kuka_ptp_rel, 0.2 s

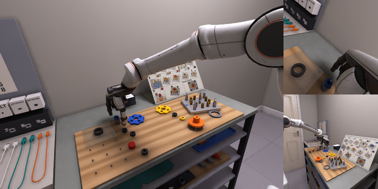R joints -8 25 87 -9 33 -1, 778 122 849, 3 8 -100, 100 3 3, 66, tips 22 6 177, 22 126 178, 9 62 105, -14 57 94, -30 55 84. Torso joints 332. Base. Camera 187 414 1257, 71 -56 -42, -65 -76 -8

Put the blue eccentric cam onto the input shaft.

PTP_REL {A1 -1.05, A2 -0.32, A3 -0.10, A4 -7.63, A5 1.61, A6 12.83}
GRIP(50.2)
SET_thumb({thumb_x 0.0, thumb_y 4.7, thumb_z -0.2})
SET_index({index_x 0.0, index_y -7.0, index_z 0.0})
